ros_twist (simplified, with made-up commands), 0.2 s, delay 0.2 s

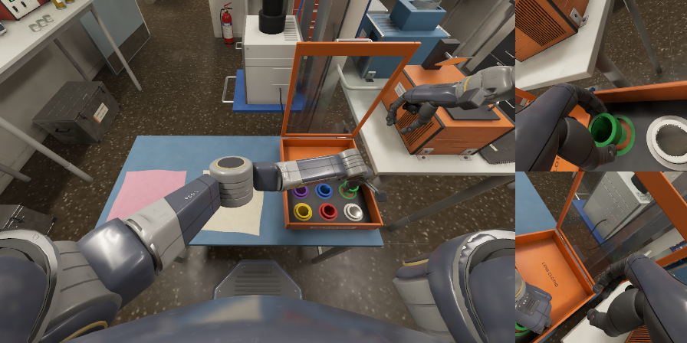R 477 -383 301, 0 0 -100, 89 46 0, 22, tips 15 28 124, 23 65 125, 6 65 125, -10 40 66, -21 39 59. L 419 -342 59, 0 0 -100, -54 84 0, 43, tips 15 -19 124, 24 -77 125, 7 -78 125, -10 -43 56, -22 -41 51. Base. Head 0 58. Camera 103 -3 665, 53 0 -85, 0 -100 0

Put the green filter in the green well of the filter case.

right_twist: {linear: {x: 0.000, y: 0.000, z: 0.000}, angular: {x: 0.00, y: 0.00, z: 0.00}}
right_gripper: {position: 0.022}
right_thumb: {thumb_x: 0.000, thumb_y: 0.000, thumb_z: 0.000}
right_index: {index_x: 0.000, index_y: 0.000, index_z: 0.000}
right_middle: {middle_x: 0.000, middle_y: 0.000, middle_z: 0.000}
right_ring: {ring_x: 0.000, ring_y: 0.000, ring_z: 0.000}
right_little: {little_x: 0.000, little_y: 0.000, little_z: 0.000}
left_twist: {linear: {x: -0.019, y: -0.005, z: -0.039}, angular: {x: 0.00, y: 0.00, z: 0.00}}
left_gripper: {position: 0.028}
left_thumb: {thumb_x: 0.000, thumb_y: 0.000, thumb_z: 0.000}
left_index: {index_x: 0.000, index_y: 0.000, index_z: 0.000}
left_middle: {middle_x: 0.000, middle_y: 0.000, middle_z: 0.000}
left_ring: {ring_x: 0.000, ring_y: 0.000, ring_z: 0.000}
left_little: {little_x: 0.000, little_y: 0.000, little_z: 0.000}
cmd_vel: {linear: {x: 0.000, y: 0.000}, angular: {z: 0.00}}
head: {pan: 0.00, tilt: 0.00}
